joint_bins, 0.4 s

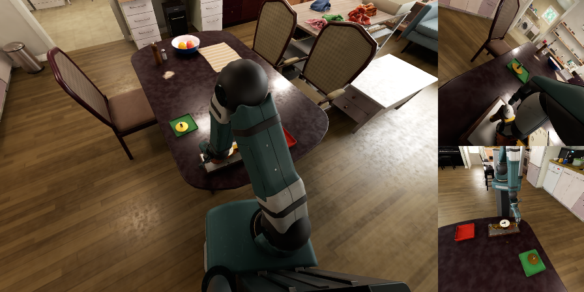R joints -26 38 135 -30 -1, 441 201 97, 0 -1 -100, 90 44 0, 25, tips 15 19 124, 15 75 126, 6 43 74. Torso joints 675. Base. Camera 10 167 863, 54 -4 -84, -8 -100 0

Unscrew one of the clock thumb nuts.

120 123 147 114 129 64 128 128 128 128 127 127 128 128 128 128 128 128 128
